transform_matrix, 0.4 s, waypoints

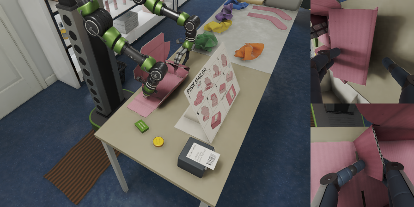R 410 -120 778, -39 46 -80, 14 88 45, 0, tips 0 -3 142, 12 10 148, -12 13 147. L 468 145 825, -9 -66 -75, 5 75 -66, 85, tips 0 47 145, 12 -48 147, -12 -62 146. Base. Camera 935 -807 1597, -40 56 -73, 84 54 -5
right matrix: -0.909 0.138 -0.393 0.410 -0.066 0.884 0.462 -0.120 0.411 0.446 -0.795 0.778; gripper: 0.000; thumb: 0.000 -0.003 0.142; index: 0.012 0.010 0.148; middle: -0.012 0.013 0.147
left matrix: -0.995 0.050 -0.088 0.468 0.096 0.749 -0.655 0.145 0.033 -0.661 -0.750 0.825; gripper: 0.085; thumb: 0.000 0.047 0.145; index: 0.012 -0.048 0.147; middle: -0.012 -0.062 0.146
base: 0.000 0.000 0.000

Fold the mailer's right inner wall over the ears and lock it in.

right matrix: -0.911 0.145 -0.387 0.410 -0.054 0.887 0.458 -0.120 0.410 0.438 -0.800 0.770; gripper: 0.001; thumb: 0.000 -0.002 0.142; index: 0.012 -0.002 0.144; middle: -0.012 0.002 0.144
left matrix: -0.992 0.060 -0.110 0.470 0.122 0.670 -0.733 0.139 0.030 -0.740 -0.672 0.823; gripper: 0.070; thumb: 0.000 0.038 0.145; index: 0.012 -0.037 0.146
